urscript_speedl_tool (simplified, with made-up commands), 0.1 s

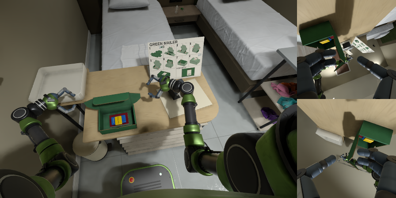R -4 680 493, -88 47 0, 22 42 -88, 46, tips 0 -32 129, 12 31 131, -12 31 131. L -426 680 411, 82 47 33, -12 -41 90, 46, tips 0 33 130, 12 -31 130, -12 -31 131. Base. Head -10 58. Camera 864, 0 85 53, 100 0 0

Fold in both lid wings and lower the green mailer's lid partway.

right: speedl(in_tool([-0.015, -0.061, 0.118, 0.00, 0.00, 0.00]), a=5)
right: rq_move(160)
right: set_thumb([0.000, 0.000, 0.000])
right: set_index([0.000, 0.000, 0.000])
right: set_middle([0.000, 0.000, 0.000])
left: speedl(in_tool([-0.021, 0.068, 0.122, -0.02, 0.04, 0.09]), a=5)
left: rq_move(161)
left: set_thumb([0.000, 0.000, 0.000])
left: set_index([0.000, 0.000, 0.000])
left: set_middle([0.000, 0.000, 0.000])
set_base([0.000, 0.000, 0.00])
set_head([0.00, 0.00])
